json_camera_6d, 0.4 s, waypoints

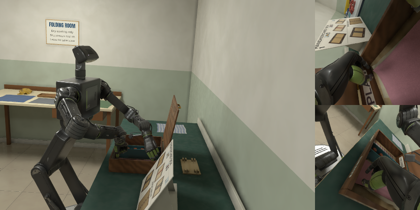R -241 323 1675, -6 97 23, -1 -23 97, 9, tips 15 30 124, 15 65 126, 6 43 75, -10 40 66, -21 39 60. L -22 336 1671, 39 90 22, -1 -23 97, 10, tips 15 -29 125, 15 -64 126, 6 -43 74, -10 -40 66, -21 -39 59. Base. Camera 777, 6 -97 -23
{"right": {"position": [-0.241, 0.323, 1.675], "rotation": [-0.998, -0.054, -0.019, -0.006, -0.228, 0.974], "gripper": 0.009, "thumb": [0.015, 0.030, 0.124], "index": [0.015, 0.065, 0.126], "middle": [0.006, 0.043, 0.075], "ring": [-0.010, 0.040, 0.066], "little": [-0.021, 0.039, 0.060]}, "left": {"position": [-0.022, 0.336, 1.671], "rotation": [-0.921, 0.381, 0.083, -0.008, -0.231, 0.973], "gripper": 0.010, "thumb": [0.015, -0.029, 0.125], "index": [0.015, -0.064, 0.126], "middle": [0.006, -0.043, 0.074], "ring": [-0.010, -0.040, 0.066], "little": [-0.021, -0.039, 0.059]}, "base": [0.000, 0.000, 0.000]}

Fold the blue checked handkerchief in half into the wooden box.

{"right": {"position": [-0.235, 0.228, 1.681], "rotation": [-0.998, -0.055, -0.020, -0.006, -0.228, 0.974], "gripper": 0.010, "thumb": [0.015, 0.029, 0.125], "index": [0.015, 0.065, 0.126], "middle": [0.006, 0.043, 0.074], "ring": [-0.010, 0.040, 0.066], "little": [-0.021, 0.040, 0.059]}, "left": {"position": [-0.016, 0.242, 1.678], "rotation": [-0.921, 0.380, 0.082, -0.008, -0.230, 0.973], "gripper": 0.009, "thumb": [0.015, -0.029, 0.124], "index": [0.015, -0.064, 0.126], "middle": [0.006, -0.044, 0.074], "ring": [-0.010, -0.040, 0.065], "little": [-0.021, -0.039, 0.059]}, "base": [0.000, 0.000, 0.000]}
